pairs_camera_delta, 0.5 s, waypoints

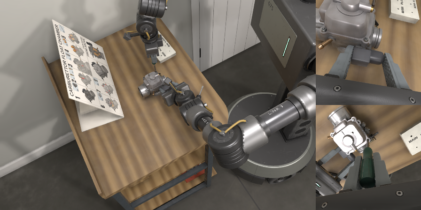R -15 -193 1304, 12 49 86, -14 -85 50, 18. L 43 -74 1373, -32 -32 89, 87 -48 15, 50. Base. Camera 1989, -12 -49 -86

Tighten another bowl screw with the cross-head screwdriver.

R: position x=-2 y=+6 z=-1 rotation rx=+8.2 ry=+33.8 rz=+59.5 grip=-10 | L: position x=-1 y=+0 z=+0 rotation rx=+0.4 ry=+0.0 rz=+0.7 grip=-9 | base forward=+0 left=+0 turn_left=+0.0
